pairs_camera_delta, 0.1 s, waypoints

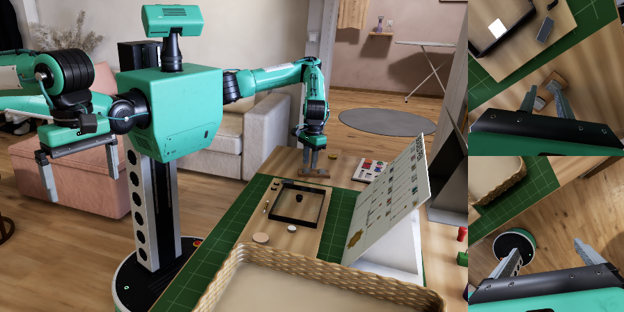R -283 51 676, -1 92 40, -67 29 -68, 110. L 287 26 1354, -1 91 41, -43 -37 82, 37. Base. Camera 624, 1 -92 -40

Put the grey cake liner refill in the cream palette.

R: position x=+0 y=+0 z=+0 rotation rx=+0.0 ry=+0.0 rz=-0.1 | L: position x=-40 y=+12 z=-27 rotation rx=-0.4 ry=+6.7 rz=+3.4 grip=-1 | base forward=+0 left=+0 turn_left=+0.0
